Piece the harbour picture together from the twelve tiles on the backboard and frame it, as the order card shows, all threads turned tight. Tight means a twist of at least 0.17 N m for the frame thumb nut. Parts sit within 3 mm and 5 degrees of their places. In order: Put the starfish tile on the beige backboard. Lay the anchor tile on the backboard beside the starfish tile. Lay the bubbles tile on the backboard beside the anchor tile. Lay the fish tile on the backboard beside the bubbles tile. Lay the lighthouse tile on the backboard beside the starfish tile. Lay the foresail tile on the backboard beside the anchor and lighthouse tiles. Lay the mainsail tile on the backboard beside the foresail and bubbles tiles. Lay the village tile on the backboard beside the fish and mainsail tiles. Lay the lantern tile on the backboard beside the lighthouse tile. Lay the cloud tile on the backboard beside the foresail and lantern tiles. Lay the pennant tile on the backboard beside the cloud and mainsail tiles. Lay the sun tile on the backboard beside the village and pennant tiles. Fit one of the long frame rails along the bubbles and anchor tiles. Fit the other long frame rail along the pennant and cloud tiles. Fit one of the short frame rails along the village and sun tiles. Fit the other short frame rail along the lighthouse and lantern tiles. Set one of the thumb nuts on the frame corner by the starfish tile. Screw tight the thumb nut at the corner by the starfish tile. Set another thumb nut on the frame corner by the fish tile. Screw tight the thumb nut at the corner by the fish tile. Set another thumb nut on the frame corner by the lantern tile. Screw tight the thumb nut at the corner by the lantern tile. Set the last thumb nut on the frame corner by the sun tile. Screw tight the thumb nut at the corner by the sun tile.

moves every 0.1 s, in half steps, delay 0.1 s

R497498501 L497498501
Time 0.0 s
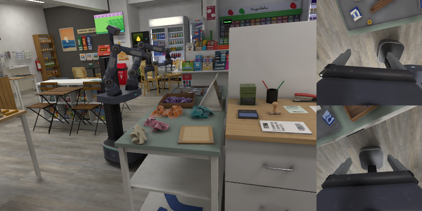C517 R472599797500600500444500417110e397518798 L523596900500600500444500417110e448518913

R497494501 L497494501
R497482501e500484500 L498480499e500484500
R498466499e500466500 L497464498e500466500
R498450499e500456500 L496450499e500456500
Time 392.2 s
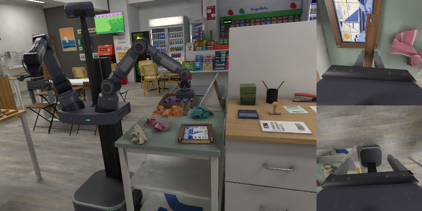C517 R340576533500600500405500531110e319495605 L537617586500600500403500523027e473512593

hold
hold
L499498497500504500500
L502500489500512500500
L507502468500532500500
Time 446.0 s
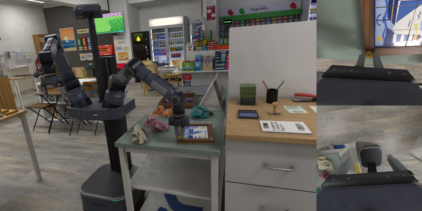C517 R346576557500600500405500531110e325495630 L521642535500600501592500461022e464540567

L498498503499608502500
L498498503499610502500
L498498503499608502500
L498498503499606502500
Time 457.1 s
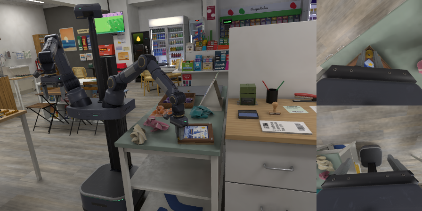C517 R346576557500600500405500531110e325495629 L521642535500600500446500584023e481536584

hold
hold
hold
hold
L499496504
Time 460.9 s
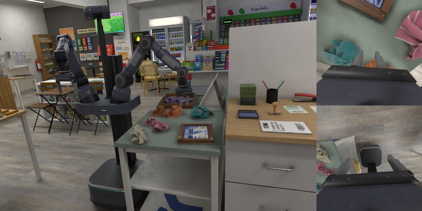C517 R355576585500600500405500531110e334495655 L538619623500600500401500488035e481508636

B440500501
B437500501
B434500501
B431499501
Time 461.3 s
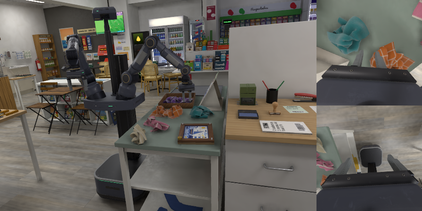C517 R365576613500600500405500531110e344495686 L548619652500600500401500488035e491508667

B430499501
B426500501
B425500501
B425500501
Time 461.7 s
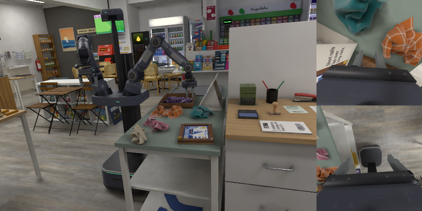C517 R374575642500600500405500530110e353495715 L557619681500600500401500488035e501508697

B423500501
B424500501
B424500501
B423500501
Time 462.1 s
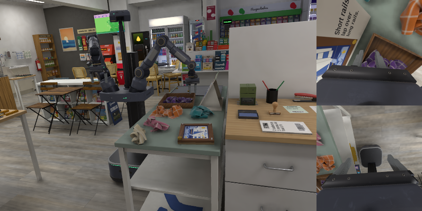C517 R384576672500600500405500530110e363495745 L567619712500600500401500487035e510508727

B424500501
L501498506500498500500 B428500501
L498498499 B430500501
B432500501
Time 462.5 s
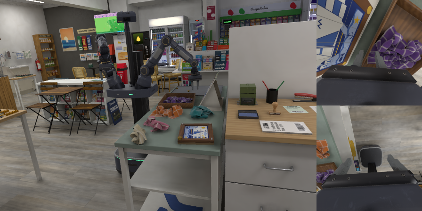C517 R393576699500600500405500530110e370495768 L576619739500600500401500486035e518508751

B434500501
B436500501
B441499501
B444499500
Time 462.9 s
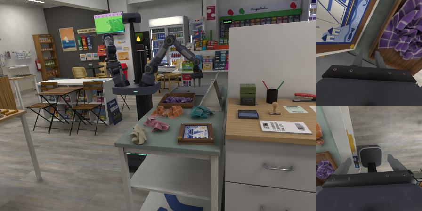C517 R401575726500600500404500530110e379495795 L584619766500600500401500486035e526508778

B448500500
B453500501
B458500501
B463500500
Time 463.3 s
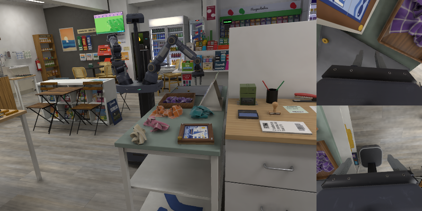C517 R408576746500600500404500529110e385495816 L590619787500600500401500486035e533508800

B468500500
B473500501
B477500501
B483500500
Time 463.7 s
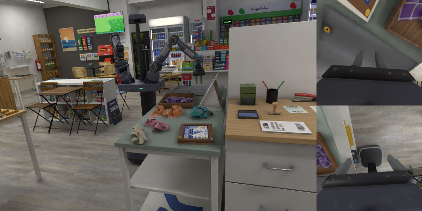C517 R412576760500600500404500529110e390495832 L595619801500600500401500486035e538508816

B489500500
B494500500
hold
hold
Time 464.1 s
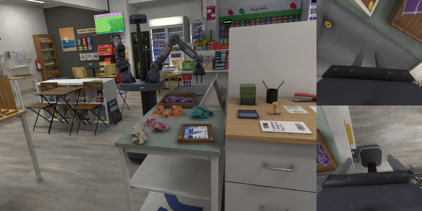C517 R413576763500600500404500529110e391495835 L596619804500600500401500486035e539508819

L503498499500498500500
L510500500500492500500
L528502497500478500500
L549506492500464500500
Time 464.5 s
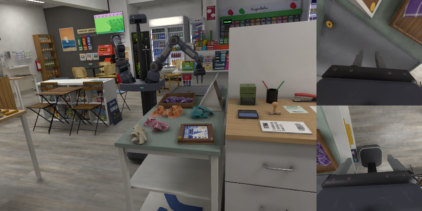C517 R413576763500600500404500529110e391495835 L598619803500600500402500478035e540510817

L572512486500450500500
L589520483500440500500
L597530481498432499500
L599536482498430499500
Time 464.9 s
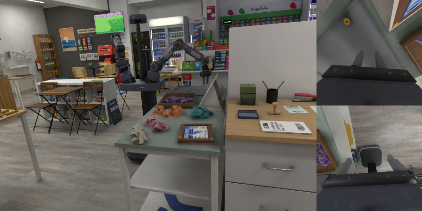C517 R413576763500600500404500529110e391495835 L616624799500600500420500440035e551523811

L599544482500430500500
L594548482501434498500
L582548485499442497500
L564540488498456499500
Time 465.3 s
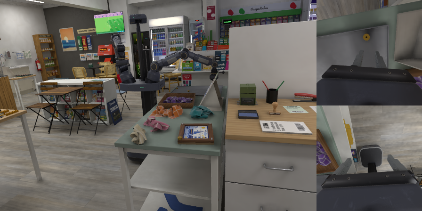C517 R413576763500600500404500529110e391495835 L634633795499600501453500412035e561543809

L537524496498472499500
L517512500499486497500
hold
hold
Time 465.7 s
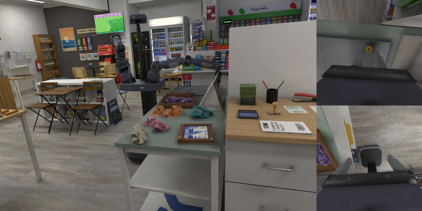C517 R413576763500600500404500529110e391495835 L641638794500600500469500405035e567561811

hold
L499498502
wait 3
L499500502
L499502502
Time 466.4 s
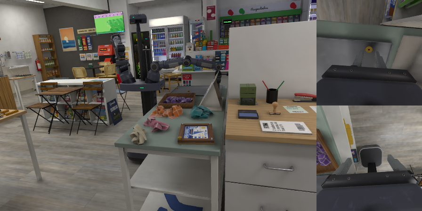C517 R413576763500600500404500529110e391495835 L641638794500600500469500405035e567561811

L498510503
L499518504
L498526503
L499528502
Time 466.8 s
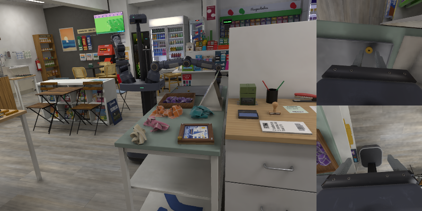C517 R413576763500600500404500529110e391495835 L642640794500600500469500405035e567563811

L497528501
L498524503
L498514503
L499504502
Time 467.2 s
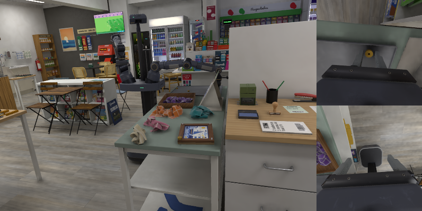C517 R413576763500600500404500529110e391495835 L642647794500600500469500405035e568568812

hold
hold
L498498503
hold
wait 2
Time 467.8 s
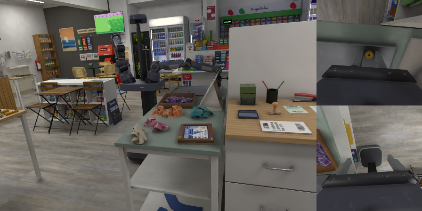C517 R413576763500600500404500529110e391495835 L642648794500600500469500405035e568569812

L496498502500498500482
hold
hold
L499498502
hold
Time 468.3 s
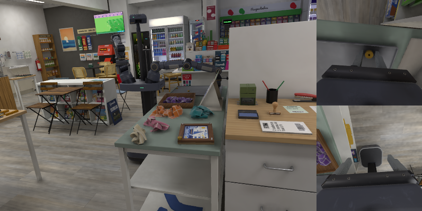C517 R413576763500600500404500529110e391495835 L642648794500600500470500405035e568568812

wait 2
L498498503500500500492
L498496503
L498490503
L498478503
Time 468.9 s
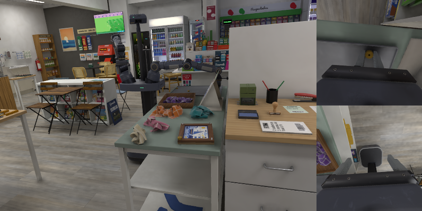C517 R413576763500600500404500529110e391495835 L642647794500600500470500405024e568568812

L497462501
L493450503
L487446505500496500500
L470448509500488500500
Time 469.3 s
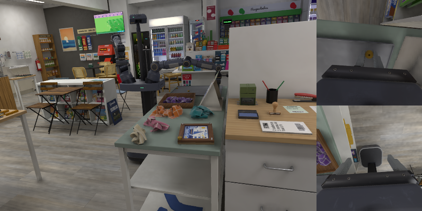C517 R413576763500600500404500529110e391495835 L641640794500600500470500405024e567563811

L447448510500478500500
L426444506500470500500
L408438493499462502500
L398438479499456502500
